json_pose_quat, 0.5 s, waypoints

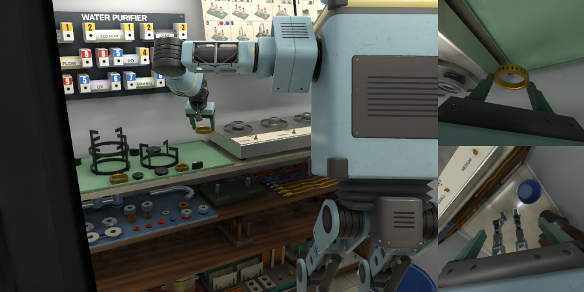R 310 -97 1053, 0 0 -100, 0 -100 0, 110. L 443 514 869, 49 -11 -86, 20 98 -1, 70. Base. Camera -1009 421 1287, 95 2 -33, 2 -100 1
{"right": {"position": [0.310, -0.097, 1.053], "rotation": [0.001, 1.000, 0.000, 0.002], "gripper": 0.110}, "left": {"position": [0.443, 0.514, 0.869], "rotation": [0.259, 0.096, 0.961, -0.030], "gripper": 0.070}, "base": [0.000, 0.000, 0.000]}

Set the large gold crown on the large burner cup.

{"right": {"position": [0.310, -0.098, 1.053]}, "left": {"position": [0.469, 0.403, 0.946], "rotation": [0.258, 0.096, 0.961, -0.032], "gripper": 0.064}}
